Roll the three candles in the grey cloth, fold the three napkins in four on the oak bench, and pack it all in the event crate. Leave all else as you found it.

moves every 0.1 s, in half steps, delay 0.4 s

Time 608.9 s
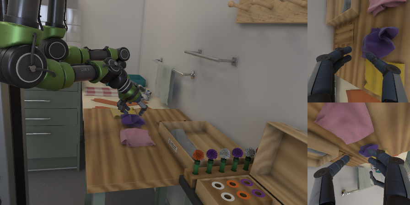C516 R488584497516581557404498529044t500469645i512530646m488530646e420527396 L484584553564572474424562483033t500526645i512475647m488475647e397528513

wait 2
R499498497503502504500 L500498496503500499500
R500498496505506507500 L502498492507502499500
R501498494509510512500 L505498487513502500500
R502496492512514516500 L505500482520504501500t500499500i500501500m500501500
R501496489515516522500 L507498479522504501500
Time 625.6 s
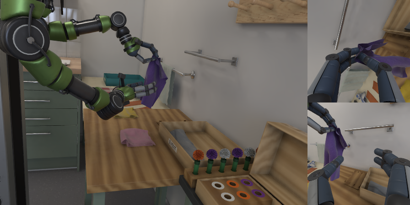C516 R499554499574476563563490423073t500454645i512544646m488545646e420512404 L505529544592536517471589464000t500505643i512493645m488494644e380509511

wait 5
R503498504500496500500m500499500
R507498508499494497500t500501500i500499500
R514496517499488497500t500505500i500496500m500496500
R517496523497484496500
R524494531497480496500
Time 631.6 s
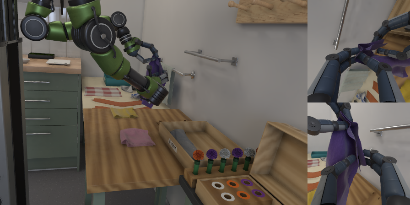C516 R514548538537476590589480458014t500485644i512516646m488516646e456507435 L505529544592536517471589464000t500505643i512493645m488494644e380509511

Rt500504499i500497499m500497499
Rt500499501i500500501m500499501
Rt500503499i500498499m500498499
Rt500499501i500499501m500499501
Rt500505498i500496499m500496499
Rt500510496i500492497m500492497
Rt500515493i500488495m500488495
Rt500511495i500491496m500491496
Rt500510496i500491497m500492497
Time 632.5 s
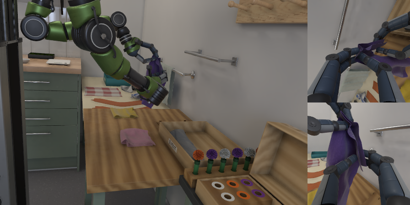C516 R514548538537476590589480458006t500488645i512512646m488512646e456507435 L505529544592536517471589464000t500505643i512493645m488494644e380509511

Rm500492497
Rt500510495i500491496
Rt500511495i500490496m500491496
hold
hold
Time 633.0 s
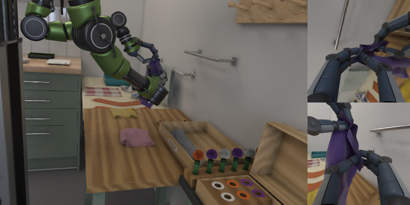C516 R514548538537476590589480458000t500495643i512507645m488507645e456507435 L505529544592536517471589464000t500505643i512493645m488494644e380509511

Rm500490496
hold
hold
hold
hold
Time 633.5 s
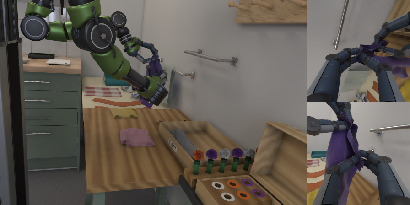C516 R514548538537476590589480458000t500495643i512507645m488507645e456507435 L505529544592536517471589464000t500505643i512493645m488494644e380509511

hold
R497500496497500496500 L498500499500502500500
R497500494494502494500 L496502500500504500500
R496500491488502493500 L495502502500508500500
R495498488484502491500 L495504502501510498500
R494498486479502489500 L495504502501512498500
R495498484475502487500 L492506502501514498500
R495496484475502484500 L491506504502516501500
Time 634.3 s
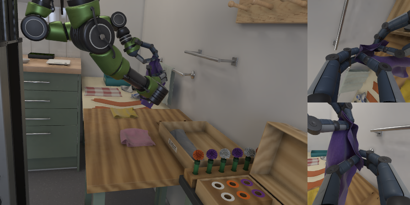C516 R514548538537477590588478459000t500495643i512507645m488507645e455507435 L505530545592536515471589465000t500505643i512493645m488494644e380509511

R495496484475504484500 L491508504502516501500
R492496485475504484500 L494506503500516500500
R491496484475504487500 L494508503500516500500
R492494482475502487500 L494506503501516498500
R492492482474502486500 L494508503501518498500
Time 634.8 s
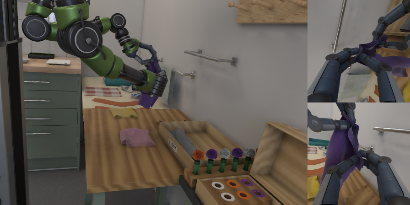C516 R513548535536490593585463462000t500495643i512507645m488507645e448510428 L504531545593536506468589468000t500505643i512493645m488494644e381509509

R492490482474502486500 L493506505501516498500
R491488484475504484500 L493508505500516500500
R490488485475504484500 L493506505500516500500
R490486485475504484500 L494506503500516500500
R490486485474502486500 L494508503502516501500
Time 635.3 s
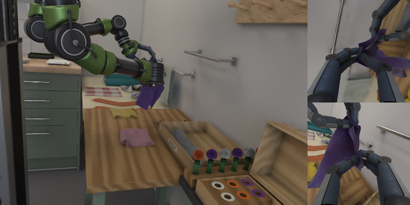C516 R511548532538504592579447470000t500495643i512507645m488507645e441512422 L503533546593535494465590473000t500505643i512493645m488494644e385509508

R489486487474502486500 L492508502502516501500
R488486489474504486500 L493506505501516498500
R488486489474504486500 L493506505500516500500
R487484491476504485500 L493508505500516500500
R488484493476502485500 L494508503500516500500
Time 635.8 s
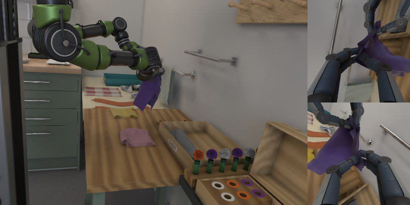C516 R510545529541517589572433480000t500495643i512507645m488507645e436513418 L502535547592535483461589478000t500505643i512493645m488494645e389510508

R487486495474502486500 L494508503501516498500
R487486495474502486500 L494506503501518498500
R486486497474504486500 L493506505500518500500
R486486497475504484500 L493506505500516500500
R488488498476502485500 L494506503502514501500
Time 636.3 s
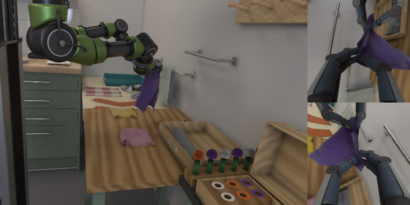C516 R507543527546529584563423492000t500495643i512507645m488507645e433513416 L501537548589535472459590483000t500505643i512493644m488494645e393511510

R488490496480502487500 L495506502502512501500
R490490497484502491500 L496504503500510500500
R493492496488502493500 L497504501500508500500
L496502500
hold
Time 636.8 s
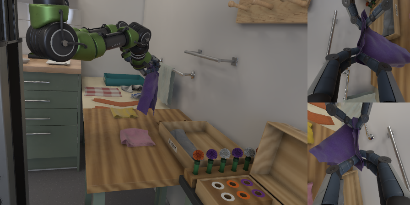C516 R505540526552540576555416506000t500495643i512507646m488507645e433513417 L499539548585535461458590488000t500505643i512493644m488494645e397512512

hold
hold
hold
hold
hold
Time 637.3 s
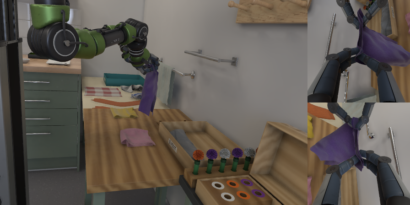C516 R504539526554543573551415512000t500495643i512507646m488507645e434513418 L499540549583535457457590490000t500505643i512493645m488494645e399512514

hold
hold
hold
hold
hold
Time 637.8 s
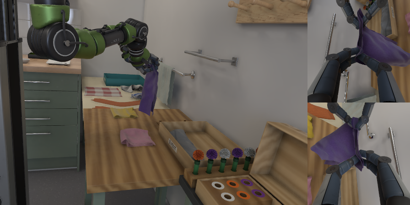C516 R504539526554543573551415512000t500495643i512507646m488507645e434513418 L499540549583535457457590490000t500505643i512493645m488494645e399512514

R500506500499500502500 L502504501
R503512504498500504500 L506510506499500502500
R507524508499500506500 L509522509500500504500
R510532510500500509500 L510530510498500508500
R507544508499500511500 L507542508499500511500
R502550505499500511500 L502550505499500511500
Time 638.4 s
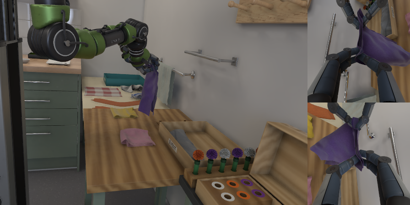C516 R504540526554543572552415512000t500495643i512507646m488507645e434513418 L499540549583535457457590490000t500505643i512493645m488494645e399512514

R495554502497500510500 L495554504499500511500
R490552497497500510500 L489552499497500510500
R476546494498500512500 L477546497498500512500
R463540489497500514500 L464538492498500512500
R453534486497500514500 L454532489497500514500
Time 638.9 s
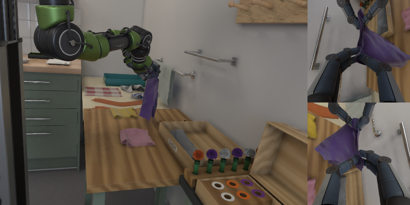C516 R506549529551548572558419513000t500495643i512507646m488507645e436512421 L501549551581540457451587489000t500505643i512493645m488494645e402513517

R449530486498500512500 L449528486496500516500
R449528486498500512500 L450528487498500517500
R450526487497500514500 L450528487498500517500
R453530486496500516500 L452530488497500519500
R455532487495498518500 L454532489497500519500
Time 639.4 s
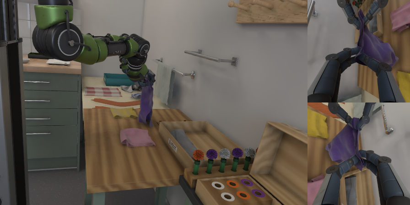C516 R500559527546554571565425514000t500495643i512507646m488507645e435512421 L495558550577546455444582487000t500505643i512493645m488494645e401513516

R457536488494498520500 L456534490496500520500
R458536489496500520500 L457536491496500520500
R458538489496500520500 L457538491496500520500
R458538489497500519500 L458538489496500520500
R457538488497500519500 L458538489496500520500
